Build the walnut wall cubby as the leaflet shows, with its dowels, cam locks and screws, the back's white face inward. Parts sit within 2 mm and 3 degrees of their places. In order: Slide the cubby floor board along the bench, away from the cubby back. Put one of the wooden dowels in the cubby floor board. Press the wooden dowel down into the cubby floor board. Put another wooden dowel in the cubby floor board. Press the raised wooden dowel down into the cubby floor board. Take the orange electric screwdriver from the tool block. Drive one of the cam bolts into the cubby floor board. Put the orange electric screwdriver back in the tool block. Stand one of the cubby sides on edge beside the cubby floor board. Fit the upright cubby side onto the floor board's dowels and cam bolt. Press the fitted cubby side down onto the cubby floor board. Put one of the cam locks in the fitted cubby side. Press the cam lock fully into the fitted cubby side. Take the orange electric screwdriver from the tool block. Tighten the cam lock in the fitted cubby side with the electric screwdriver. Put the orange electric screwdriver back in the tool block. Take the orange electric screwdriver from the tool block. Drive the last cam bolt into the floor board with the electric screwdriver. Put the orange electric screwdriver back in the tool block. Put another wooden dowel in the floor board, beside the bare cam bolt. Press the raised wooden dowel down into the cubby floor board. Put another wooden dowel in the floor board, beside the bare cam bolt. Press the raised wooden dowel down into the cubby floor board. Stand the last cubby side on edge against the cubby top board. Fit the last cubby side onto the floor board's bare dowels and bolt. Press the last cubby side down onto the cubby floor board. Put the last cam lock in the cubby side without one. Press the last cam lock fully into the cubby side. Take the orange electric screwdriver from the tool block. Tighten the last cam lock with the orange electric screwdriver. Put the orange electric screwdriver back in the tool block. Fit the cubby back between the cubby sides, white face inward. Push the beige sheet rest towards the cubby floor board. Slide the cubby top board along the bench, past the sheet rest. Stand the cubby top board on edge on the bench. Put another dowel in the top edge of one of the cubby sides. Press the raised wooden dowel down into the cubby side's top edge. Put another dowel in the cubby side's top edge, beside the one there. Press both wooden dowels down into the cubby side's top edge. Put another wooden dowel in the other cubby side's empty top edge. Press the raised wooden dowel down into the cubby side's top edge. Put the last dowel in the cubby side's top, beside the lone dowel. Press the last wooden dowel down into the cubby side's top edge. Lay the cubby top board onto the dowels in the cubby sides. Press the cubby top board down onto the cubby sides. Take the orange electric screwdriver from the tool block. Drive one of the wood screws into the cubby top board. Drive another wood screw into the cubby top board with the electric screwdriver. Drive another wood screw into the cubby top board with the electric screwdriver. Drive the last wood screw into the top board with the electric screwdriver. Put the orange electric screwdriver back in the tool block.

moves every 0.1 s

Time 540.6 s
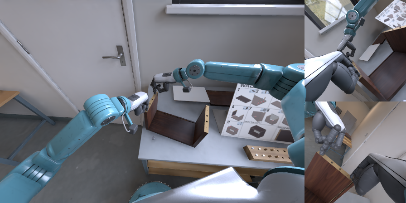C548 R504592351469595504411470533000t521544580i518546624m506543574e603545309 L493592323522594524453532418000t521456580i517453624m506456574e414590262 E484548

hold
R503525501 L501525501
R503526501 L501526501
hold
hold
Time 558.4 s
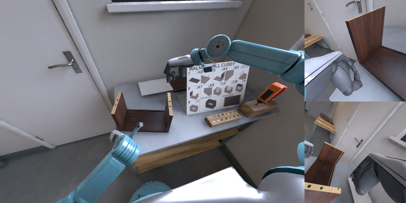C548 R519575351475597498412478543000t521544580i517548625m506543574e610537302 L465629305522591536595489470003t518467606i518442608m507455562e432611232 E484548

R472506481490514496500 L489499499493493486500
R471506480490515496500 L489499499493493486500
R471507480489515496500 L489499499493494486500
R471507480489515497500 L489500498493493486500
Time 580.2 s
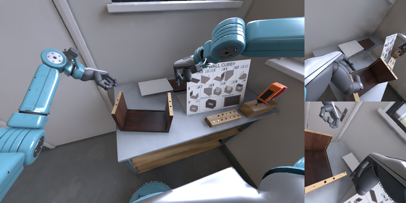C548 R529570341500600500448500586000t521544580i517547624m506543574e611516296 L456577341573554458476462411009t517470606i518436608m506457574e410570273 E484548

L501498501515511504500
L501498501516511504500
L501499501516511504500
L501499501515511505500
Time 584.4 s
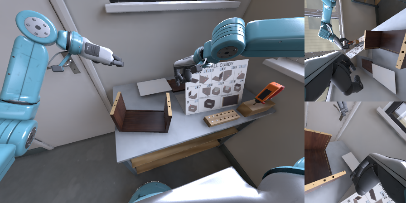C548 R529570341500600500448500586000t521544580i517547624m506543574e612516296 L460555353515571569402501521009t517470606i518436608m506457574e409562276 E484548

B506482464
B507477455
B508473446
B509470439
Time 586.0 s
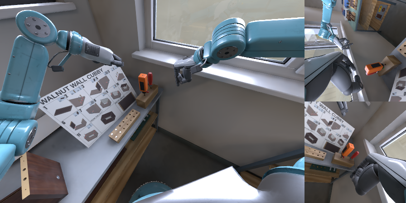C548 R529570340500600500448500586000t521544580i517547624m506543574e611516296 L460555353515571569402500521009t517470606i518436608m506457574e409562276 E484548

B506482462
B504487472
B503492483
hold
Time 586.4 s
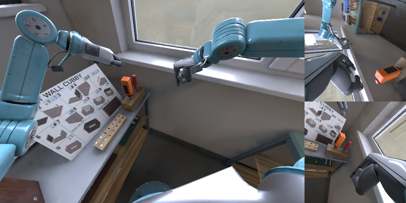C548 R529570340500600500448500586000t521544580i517547624m506543574e611516296 L460555353515571569402500521009t517470606i518436608m506457574e409562276 E484548

hold
hold
hold
hold
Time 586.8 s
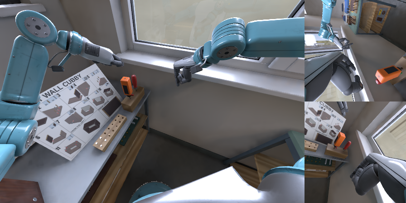C548 R529570341500600500448500586000t521544580i517547624m506543574e611516296 L460555353515571569402500521009t517470606i518436608m506457574e409562276 E484548

hold
hold
hold
Lt501502504i499496506m500500504
Lt501513514i499483515m499496521
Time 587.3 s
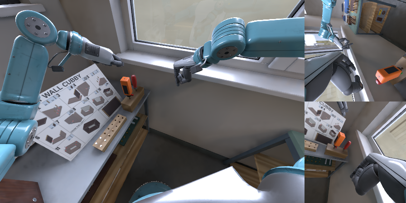C548 R529570341500600500448500586000t521544580i517547624m506543574e611516296 L460555353515571569402500521010t517471607i518435610m506457575e409562276 E484548

Lt500528518i500468516m498475543
Lt498535512i503466508m498452543
Lt500528504i505478501m499444527
Lt498515499
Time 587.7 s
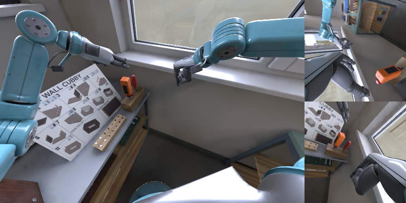C548 R529570341500600500448500586000t521544580i517547624m506543574e611516296 L460555353515571569402500521086t517506624i519396625m504413625e409562276 E484548

Lm500482501
Lt498502499i500499500m500493499
hold
hold
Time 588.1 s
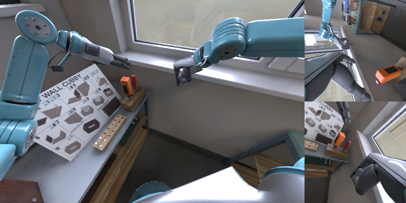C548 R529570341500600500448500586000t521544580i517547624m506543574e611516296 L460555353515571569402500521096t515512623i521395624m504394625e409562276 E484548

hold
L501505491t500491501i500508501m500505500
L503511481t500485501i500513501m500511500
L504519470t500484501i500514501m500513501
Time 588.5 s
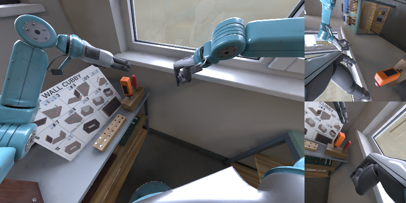C548 R529570341500600500448500586000t521544580i517547624m506543574e611516296 L460557349515571569402500521088t515504624i521402625m504399625e407565274 E484548

L504527468t500488500i500512500m500513500
L502537487i500505500m500511500
L500544512i500504500m500505500
L498547526t500497500i500501500m500500501
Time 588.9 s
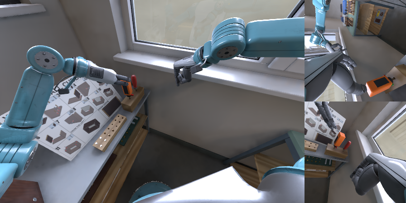C548 R529570341500600500448500586000t521544580i517547624m506543574e611516296 L461572344515571569402500520064t516492624i521413625m504413625e405576267 E484548

L497545528t499500500i500502500m500502500
L498537524
L499528519t500501500
L501518513
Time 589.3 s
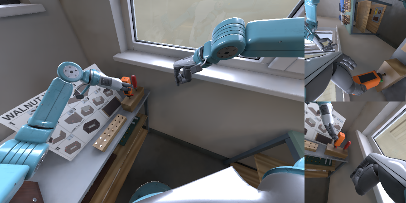C548 R529570341500600500448500586000t521544580i517547624m506543574e611516296 L460587354515571569402501521062t515492624i521414625m504415625e410579268 E484548

L501510507
L500503503
hold
hold
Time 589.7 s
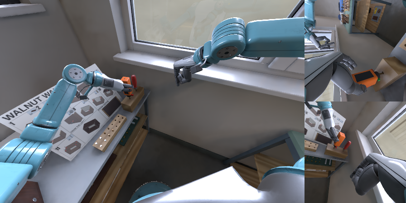C548 R529570341500600500448500586000t521544580i517547624m506543574e611516296 L461590356515571569402500521062t515492624i521414625m504415625e411579268 E484548

hold
hold
L501503506499500500500
L502507511499501499500
L503512514
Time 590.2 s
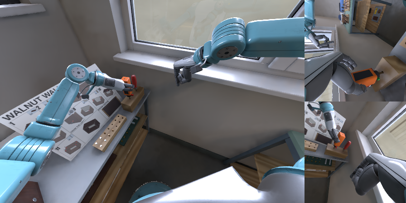C548 R529570341500600500448500586000t521544580i517547624m506543574e611516296 L461591359516571568402501521062t515492624i521414625m504415625e413578270 E484548

L503515515
L503514514
L502511510
L501506505
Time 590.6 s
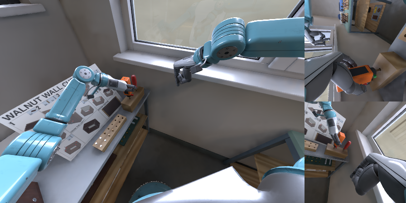C548 R529570340500600500448500586000t521544580i517547624m506543574e611516296 L462597364516571568402502522062t515492624i521414625m504415625e417577272 E484548

hold
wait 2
Lt500494500i500505500m500505500
hold
Li500505500m500505500
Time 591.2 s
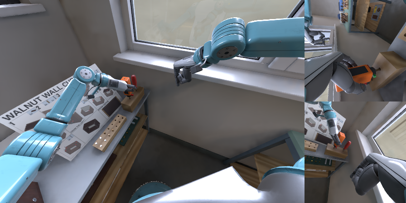C548 R529570341500600500448500586000t521544580i517547624m506543574e611516296 L462597364516571568402501521055t515488624i521418625m504418625e417577273 E484548

Lt500496500i500505500m500505500
Lt500496500i500505500m500505500
Lt500496500i500505500m500505500
Lt500496500i500505500m500505500
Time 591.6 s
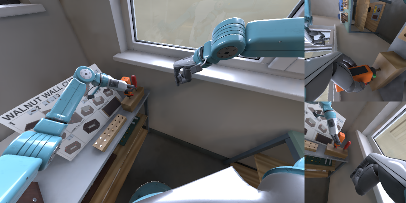C548 R529570341500600500448500586000t521544580i517547624m506543574e611516296 L462597364516571568402501521044t515483624i521424625m504424625e417577273 E484548

Lt500496500i500505500m500505500
Lt500496500i500505500m500502500
Lt500493499i500505499m500503499
L500500501t502473493i500517495m500509497
Lt504456483i499529490m500515495
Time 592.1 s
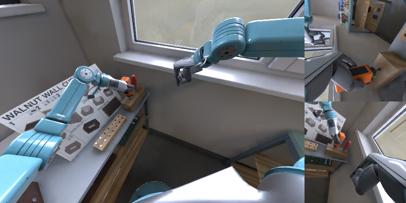C548 R529570341500600500448500586000t521544580i517547624m506543574e611516296 L462598365516571568402501521036t515479624i521428625m504428625e417577273 E484548

Lt505452478i499532487m500517494
Lt506451477i499534486m501519493
hold
hold
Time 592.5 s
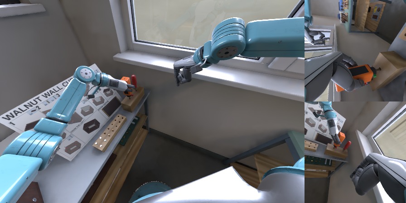C548 R529570341500600500448500586000t521544580i517547624m506543574e611516296 L462597365516571569402501521035t516479624i524429625m505428625e417577273 E484548

hold
Lt497486500i496512501m498515501
Lt497484500m498514502
Li497511500
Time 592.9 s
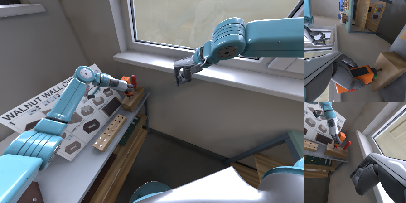C548 R529570341500600500448500586000t521544580i517547624m506543574e611516296 L463597365517571568402502522037t515482626i522430628m504430629e417577273 E484548

hold
Lt498481498i499510499m500512498
Lm500513498
Lt497482498i499511499
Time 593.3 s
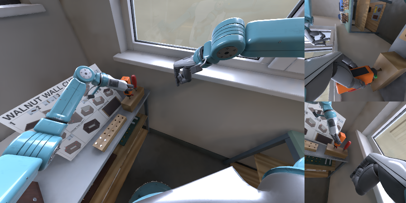C548 R529570341500600500448500586000t521544580i517547624m506543574e611516296 L463597364517571569402502522036t515482627i521430629m503431631e417577273 E484548

hold
hold
hold
hold
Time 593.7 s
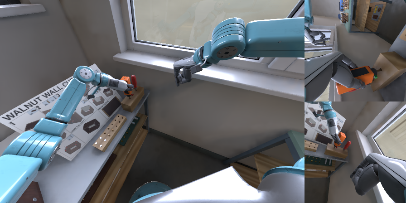C548 R529570341500600500448500586000t521544580i517547624m506543574e611516296 L463597364516571569402502521036t515483627i520431629m503432631e417577273 E484548

L499495502
L499486502
L500476501500500500500
L501468499
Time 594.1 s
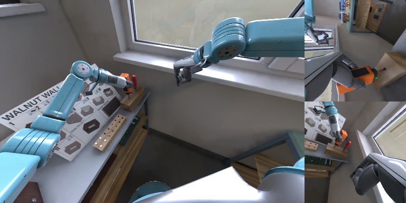C548 R529570340500600500448500586000t521544580i517547624m506543574e611516296 L462592364516571568402502521037t515483627i521431629m503432631e417575273 E484548

L501467498
L500469500
L500475501
L500481501
